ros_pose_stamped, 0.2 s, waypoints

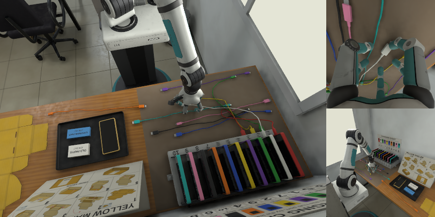R 491 248 841, 3 8 -100, -79 61 2, 65, tips 0 -40 147, 42 -13 144, 24 33 147, -24 33 146, -39 -13 146. Base. Camera 803 66 1599, -38 6 -92, 20 98 -2
pose: {position: {x: 0.4910, y: 0.2475, z: 0.8414}, orientation: {x: -0.442, y: 0.896, z: 0.027, w: 0.032}}
gripper: {position: 0.0653}
thumb: {thumb_x: 0.0000, thumb_y: -0.0404, thumb_z: 0.1466}
index: {index_x: 0.0421, index_y: -0.0132, index_z: 0.1444}
middle: {middle_x: 0.0238, middle_y: 0.0328, middle_z: 0.1468}
ring: {ring_x: -0.0242, ring_y: 0.0332, ring_z: 0.1464}
little: {little_x: -0.0392, little_y: -0.0129, little_z: 0.1465}
base: {forward: 0.0000, left: 0.0000, turn_left: 0.000}

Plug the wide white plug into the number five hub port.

pose: {position: {x: 0.4905, y: 0.2490, z: 0.8345}, orientation: {x: -0.446, y: 0.894, z: 0.027, w: 0.032}}
gripper: {position: 0.0568}
thumb: {thumb_x: 0.0000, thumb_y: -0.0354, thumb_z: 0.1466}
index: {index_x: 0.0443, index_y: -0.0145, index_z: 0.1474}
middle: {middle_x: 0.0208, middle_y: 0.0288, middle_z: 0.1468}
ring: {ring_x: -0.0212, ring_y: 0.0292, ring_z: 0.1464}
little: {little_x: -0.0352, little_y: -0.0109, little_z: 0.1465}
base: {forward: 0.0000, left: 0.0002, turn_left: 0.000}
